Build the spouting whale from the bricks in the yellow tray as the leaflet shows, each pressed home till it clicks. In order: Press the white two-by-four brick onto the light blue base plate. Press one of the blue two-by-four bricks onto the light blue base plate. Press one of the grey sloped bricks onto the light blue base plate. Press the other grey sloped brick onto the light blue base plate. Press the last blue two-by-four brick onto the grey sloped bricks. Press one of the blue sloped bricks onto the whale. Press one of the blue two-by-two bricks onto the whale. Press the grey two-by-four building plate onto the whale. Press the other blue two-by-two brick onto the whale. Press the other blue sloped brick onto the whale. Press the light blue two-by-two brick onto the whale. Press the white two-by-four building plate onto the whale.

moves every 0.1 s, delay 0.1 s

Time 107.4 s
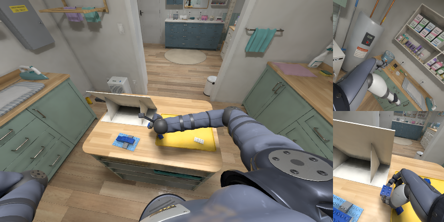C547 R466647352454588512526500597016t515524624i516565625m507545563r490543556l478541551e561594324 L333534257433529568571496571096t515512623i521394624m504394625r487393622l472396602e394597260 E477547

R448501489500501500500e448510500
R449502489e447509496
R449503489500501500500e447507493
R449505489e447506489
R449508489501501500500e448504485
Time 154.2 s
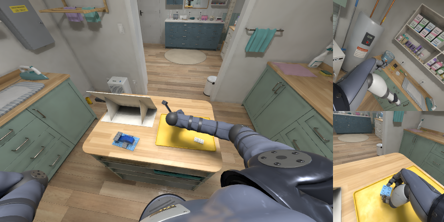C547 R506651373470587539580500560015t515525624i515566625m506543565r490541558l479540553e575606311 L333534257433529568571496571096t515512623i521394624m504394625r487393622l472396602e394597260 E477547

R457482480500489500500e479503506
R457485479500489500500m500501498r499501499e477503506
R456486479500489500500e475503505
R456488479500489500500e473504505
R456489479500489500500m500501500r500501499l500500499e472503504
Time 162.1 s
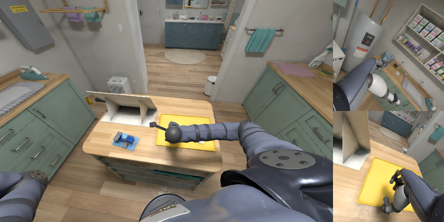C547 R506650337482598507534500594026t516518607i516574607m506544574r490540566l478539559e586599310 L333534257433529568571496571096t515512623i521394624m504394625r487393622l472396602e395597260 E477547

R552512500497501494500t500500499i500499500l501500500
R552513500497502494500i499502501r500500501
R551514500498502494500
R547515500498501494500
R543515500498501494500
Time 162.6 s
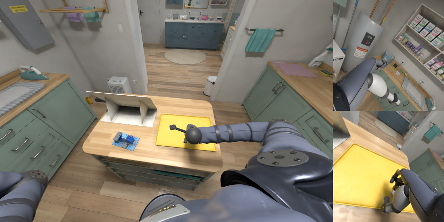C547 R533657337493600503537500593026t516518606i516576608m506544574r490540566l479539559e605587303 L333534257433529568571496571096t515512623i521394624m504394625r487393622l472396602e394597260 E477547

R535515500498501495500
R528514500498500496500
R520513500499500497500
R513511500
R506507500
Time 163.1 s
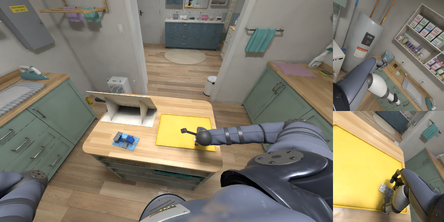C547 R548665337500600500537500593026t516518606i516576608m506544574r490540566l479539559e610583299 L333534257433529568571496571096t515512623i521394624m504394625r487393622l472396602e395597260 E477547

hold
hold
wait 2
R505505502
R509510504
R511512504500501500500
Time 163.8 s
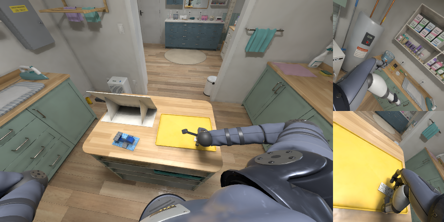C547 R549667338500600500537500593026t516518606i516576608m506544574r490540566l479539559e611582298 L333534257433529568571496571096t515512623i521394624m504394625r487393622l472396602e395597260 E477547

R509513503e499500501
R506513502
R503512501
R501511500
R500510500
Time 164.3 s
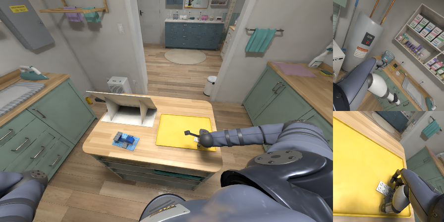C547 R553674339500600500538500593026t516518606i516576608m506544574r490540566l479539559e610584298 L333534257433529568571496571096t515512623i521394624m504394625r487393622l472396602e395597260 E477547

R500508500
R500506500
R500503500
hold
hold
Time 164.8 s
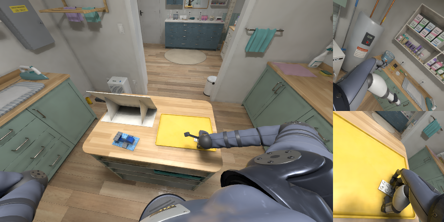C547 R553676339500600501538499593026t516518606i516575607m506544574r490540566l479539559e609585298 L333534257433529568571496571096t515512623i521394624m504394625r487393622l472396602e395597260 E477547

Rt501499500
Rt501504500i500496501
hold
Ri501495500
Rt500502500i500495500
Ri500495500
Rt500501500i500496501
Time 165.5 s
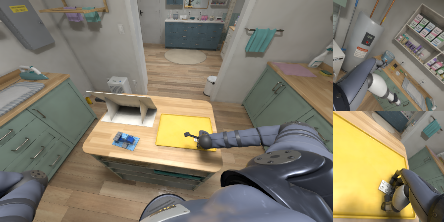C547 R553677339500600501538500593019t517522606i517570607m506544574r490540566l479539559e609585298 L333534257433529568571496571096t515512623i521394624m504394625r487393622l472396602e395597260 E477547

Rt500496500i501496501
Ri501496500
Rt500502500i500498500m500500499r500500499
Rt500508499i500497499m500500497r500500497l500500498
R500500499t501511498i501495498
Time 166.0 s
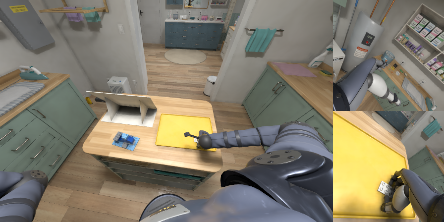C547 R553677339500600500538500593018t516521606i518565607m506544574r490540566l479539559e609585298 L333534257433529568571496571096t515512623i521394624m504394625r487393622l472396602e395597260 E477547

R500495500t501508498i501494497m500500497r500500497l500500497
R500489500t501508498i501492497m500500497r500500497
R496480501m500500497r500500497l501500498
R490474500m500500497r500500497l501501498
R478472499
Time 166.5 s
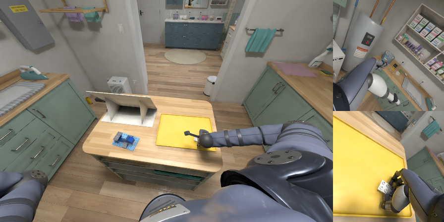C547 R551670339500600500538500593016t517524607i517566608m506544569r490540561l479540556e610582298 L333534257433529568571496571096t515512623i521394624m504394625r487393622l472396602e394597260 E477547

R467472499500499501500m500500497r500500497l500500498
R459474500e481513516
R454477501500499501500t499507497m500500497r500501497l500500498
R451480500500499501500
R451482499500499501500m500501498l500501498
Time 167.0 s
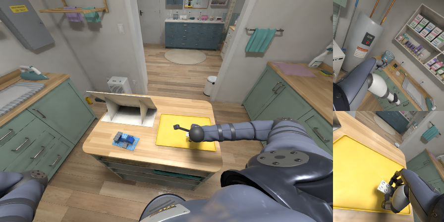C547 R531656339498600500537500593016t517525607i517566608m506544565r491540558l479540553e599590306 L333534257433529568571496571096t515512623i521394624m504394625r487393622l472396602e394597260 E477547

R450484499500498501500
R450485499m500501498r499501499l500501499e457518519
R450487499501499502500e455515518
R449488500501499502500e453514515
R449489500500499501500r500502499e451513512
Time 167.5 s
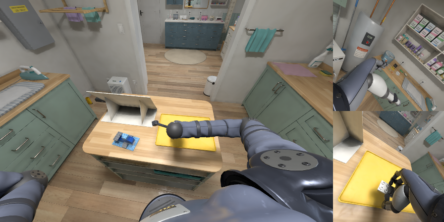C547 R504648338496600501534500594016t517525607i517567608m506545563r490541556l478541551e576601315 L333534257433529568571496571096t515512623i521394624m504394625r487393622l472396602e395597260 E477547

R449490499500499501500e450509510
R449492499500499502500e451507508
R448492499501498502500e451504506
R448493499501498502500e451502503
R448495500e451500501
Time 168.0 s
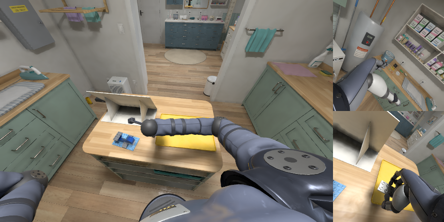C547 R476643338493600501532501595016t517525607i517567608m506545562r490543556l478541551e548604319 L333534257433529568571496571096t515512623i521394624m504394625r487393622l472396602e395597260 E477547

R448497500500499502500e451498498
R448498499e453496495
R449500499501499502500e454495493
R451503499501499502500e456494491
R455508499501499502500e461494489
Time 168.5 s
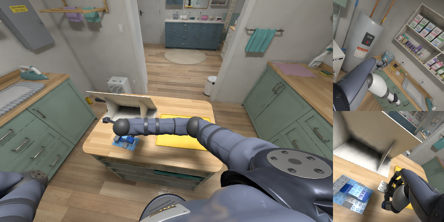C547 R447643338491600502530501595016t517525607i517567608m506545562r490543556l478541551e522601316 L333534257433529568571496571096t515512623i521394624m504394625r487393622l472396602e395597260 E477547

R462512499e467492490
R473517500500499501500e477491495
R484520500500499501500e486492498
R494518501e494496499
R499514500e499498500
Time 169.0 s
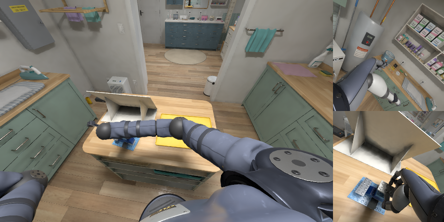C547 R432651337490599502529501596016t517525607i517567608m506545562r490543556l478541551e510598313 L333534257433530568571496571096t515512623i521394624m504394625r487393622l472396602e395597260 E477547

R501508500
R500502500500500501500
hold
R501500500
hold
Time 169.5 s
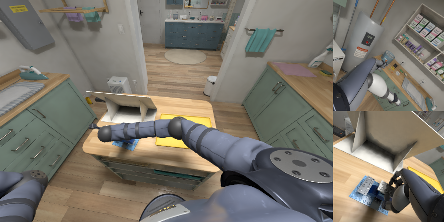C547 R432654337489599502529502596016t517525607i517567608m506545562r490543556l478541551e510598313 L333534257433529568571496571096t515512623i521394624m504394625r487393622l472396602e395597260 E477547

R501502500
R500504500e498496502
R500505500e498494503
R500503500e498495503
R501503500
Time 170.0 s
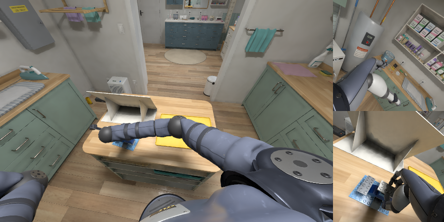C547 R432656337489599502529502596016t517525607i517567608m506545562r490543556l478541551e510596314 L333534257433529568571496571096t515512623i521394624m504394625r487393622l472396602e395597260 E477547

R501503500
R501503500
R500504500t499507497
R501506500
R501507500
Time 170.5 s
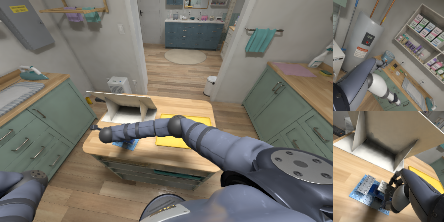C547 R431656338488599502529501596016t517525607i517567608m506545562r490543556l478541551e510596314 L333534257433529568571496571096t515512623i521394624m504394625r487393622l472396602e394597260 E477547

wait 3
R501502500t499505498i501494498
Rt500502500i501498500
R500501500t500499500i500501500
Rt500497500i500502500
Rt499496501i499502500
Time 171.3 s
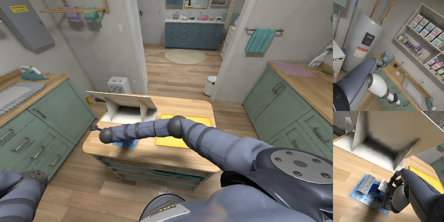C547 R432657337489599502529501596018t517524607i517568607m506545562r490543556l478541551e510596314 L333534257433529568571496571096t515512623i521394624m504394625r487393622l472396602e395597260 E477547

R501500500t499495501i499504500
R500492499t499493500i499507500m500499505r500498504l500500503
R499485497t500496499m500499506l500499503
R497485491m500501507r500498507l501498506
R495489486m500500506
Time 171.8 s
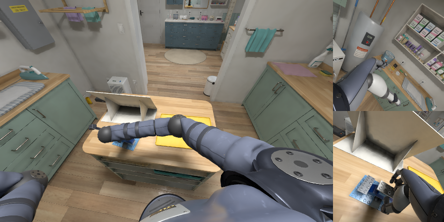C547 R431653335489599502529502596028t516517606i516575607m506544568r490541560l478540555e510595314 L333534257433529568571496571096t515512623i521394624m504394625r487393622l472396602e395597260 E477547

R495496485m500500505r500500504l500500503
R496503487m500499504r500500502l500500502
R497507492r500500502l500500502
R499508497r500500502
R501510500
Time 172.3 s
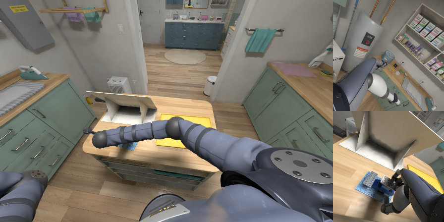C547 R429654330489599502529501596028t516517606i516576607m506544574r490540565l479539559e508597312 L333534257433529568571496571096t515512623i521394624m504394625r487393622l472396602e395597260 E477547

R501512500
R501514499e499502497
R501517498i499501502
R502516498i499501503
Ri499501504
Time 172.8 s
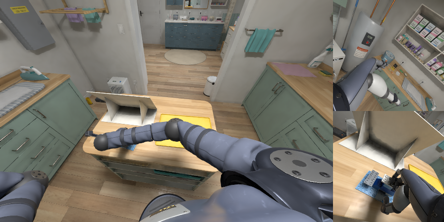C547 R429657331488599505529499596028t516517606i517576605m506544574r490541566l479539559e506598312 L333534257433529568571496571096t515512623i521394624m504394625r487393622l472396602e394598261 E477547

Ri499500505
hold
R502509500i499500506
R502504500i499501506
R501499500496501500500
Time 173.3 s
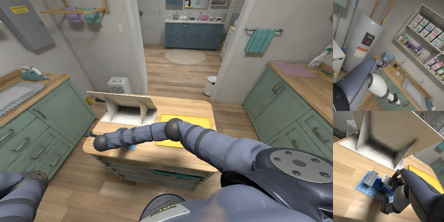C547 R429656331489599505529499596027t516517606i517575607m506544574r490541566l479539559e507597312 L333534257433529568571496571096t515512623i521394624m504394625r487393622l472396602e395598260 E477547

R501494500
R501490500
R501487501i500501500
R500490500i500500497
hold
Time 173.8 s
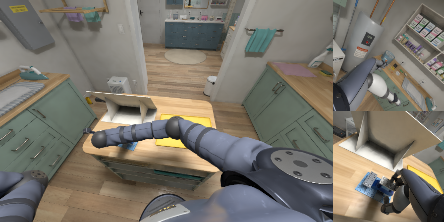C547 R429651330489599502529501596028t516517606i516576610m506544574r490541566l479539559e507596313 L333534257433529568571496571096t515512623i521394624m504394625r487393622l472396602e395597260 E477547

hold
Ri500500499
R501499500t499497502i499504502
R503491501t499492510i499512514e502490509
R506482502501500502500t499485516i499518517e506483516
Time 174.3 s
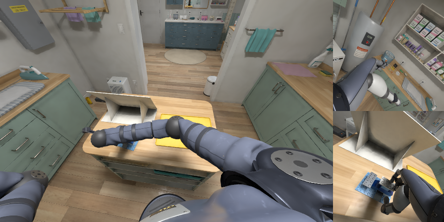C547 R430649330489599502529501596033t515514609i515581613m506544574r490541566l479539559e508594314 L333534257433529568571496571096t515512623i521394624m504394625r487393622l472396602e395597260 E477547

R513476504503500504500t499484515i500513513e516486518
R521475507504500505500t500489508
R530475510506501507500t502495503i500502501
R537477512507501509500t501497501i500502500
R539482513508501510500t501498500e548498517
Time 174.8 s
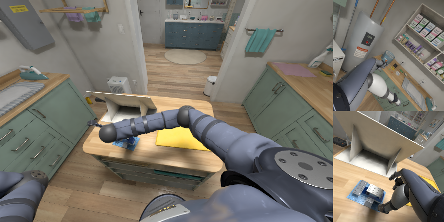C547 R442636335477597511530496595057t516498625i515596626m506544574r490541566l479539559e524590324 L333535257433529568571496571096t515512623i521394624m504394625r487393622l472396602e395597260 E477547

R538486512508501510500t499498500e547497513
R533489511507501509500e542498509
R529492509506500507500t499500500e537498505
R524495508505500506500e532498503
R518497506504501505500
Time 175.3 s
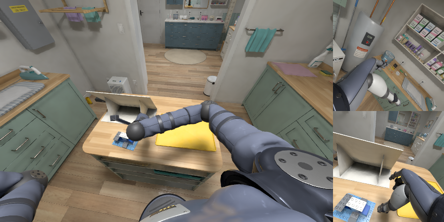C547 R459630341462590523532489594058t515497625i515597626m506544574r490541566l479539559e545589329 L333534257433529568571496571096t515512623i521394624m504394625r487393622l472396602e395597260 E477547

R511499503
hold
hold
hold
hold
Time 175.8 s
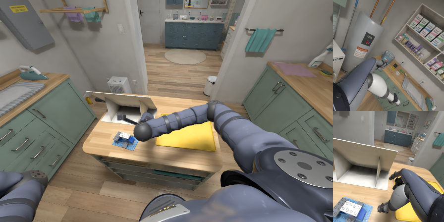C547 R461630342461588525533488593058t515497625i515597626m506544574r490541566l479539559e549589329 L333534257433529568571496571096t515512623i521394624m504394625r487393622l472396602e395597260 E477547

hold
hold
hold
hold
hold
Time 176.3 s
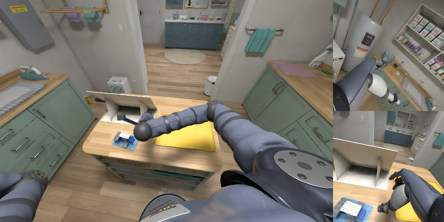C547 R461630342461588525533488593058t515497625i515597626m506544574r490541566l479539559e549589329 L333534257433529568571496571096t515512623i521394624m504394625r487393622l472396602e395597260 E477547

hold
hold
hold
hold
hold
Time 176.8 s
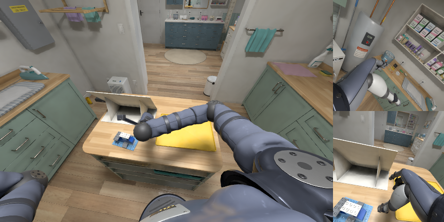C547 R461630342461588525533488593058t515497625i515597626m506544574r490541566l479539559e549589329 L333534257433529568571496571096t515512623i521394624m504394625r487393622l472396602e395597260 E477547

done
